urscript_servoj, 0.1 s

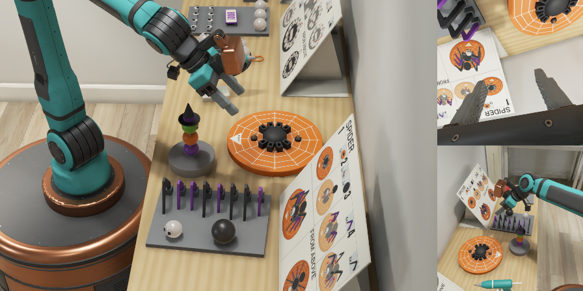R joints 34 -13 109 27 50 -44, 594 -264 1047, 66 -2 -75, 3 100 0, 69. Camera 798 -1572 2042, -14 75 -65, 99 16 -3
servoj([0.5931, -0.2240, 1.9033, 0.4785, 0.8722, -0.7641])
rq_move(96)

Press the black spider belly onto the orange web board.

servoj([0.6302, -0.1851, 1.8998, 0.3971, 0.8394, -0.6612])
